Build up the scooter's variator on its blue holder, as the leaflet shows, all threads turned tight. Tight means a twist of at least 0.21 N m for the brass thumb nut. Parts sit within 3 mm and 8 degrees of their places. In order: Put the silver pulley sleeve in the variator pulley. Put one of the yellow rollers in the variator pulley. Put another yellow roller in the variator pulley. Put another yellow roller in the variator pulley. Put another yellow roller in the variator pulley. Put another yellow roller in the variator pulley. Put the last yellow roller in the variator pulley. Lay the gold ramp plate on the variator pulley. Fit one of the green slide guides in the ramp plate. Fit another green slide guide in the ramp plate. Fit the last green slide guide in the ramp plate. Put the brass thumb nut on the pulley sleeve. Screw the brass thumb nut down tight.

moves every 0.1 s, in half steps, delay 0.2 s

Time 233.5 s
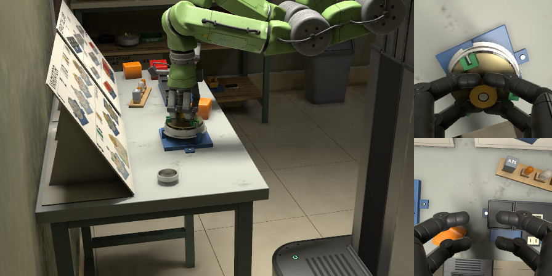C524 R479625647467594491474500597030t518477631i518523631m482523631r482477631e565598679 L484642589500600500531500595001t519507630i518490628m482495630r482508628e561587590

hold
hold
Lt499487490i500519488m500521484
Lt499492493i500513492m500513489r500490493
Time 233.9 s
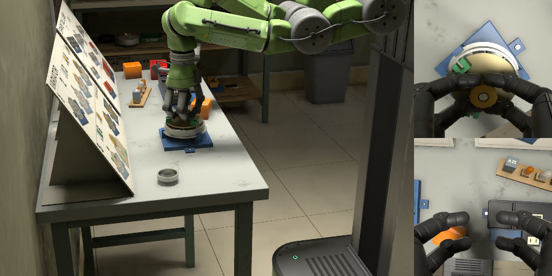C524 R479625647467594491474500597030t518477631i518523631m482523631r482477631e565598679 L484642589500600500550500587001t519507630i518490628m482495630r482508628e561586590

Lt500504499i500500499m500498498r500502500
Lt500512502i500491502m500486501r500512503
Lt500512502i500489502m500485501r500513503
Lt500512503i500489503m500485501r500514503
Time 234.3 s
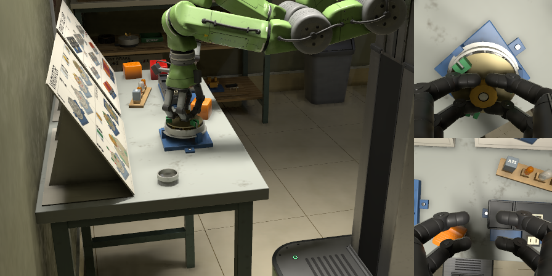C524 R479625647467594491474500597030t518477631i518523631m482523631r482477631e565598679 L484642589500600500550500587006t519511630i518489629m482493630r482509628e561586590

Lt500504500i500494501r500506501
Lt500500499i500499500m500498500r500501500
Lm500501500
Lm500502500
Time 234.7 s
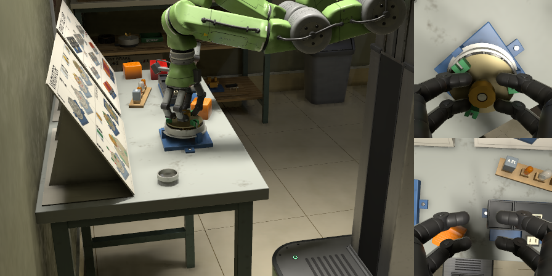C524 R479625647467594491474500597030t518477631i518523631m482523631r482477631e565598679 L484642589500600500549500587027t519522632i518479630m482477631r482522631e561586590

hold
Lm500501500
hold
Li500499501
hold
L503500499500492500500
L503500499500450500500
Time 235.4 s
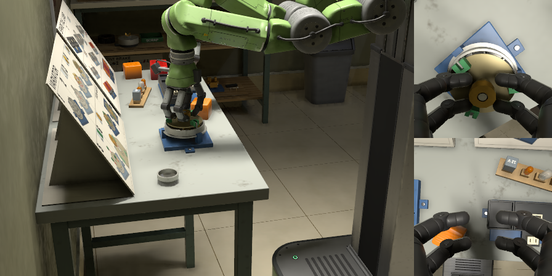C524 R479625647467594491474500597030t518477631i518523631m482523631r482477631e565598679 L484642589500600500549500587025t519521631i518480630m482479631r482521631e561586590

L502498501500406500500
L502498501500384500500
L502498501500378500500i500501500
L503498499500376500500
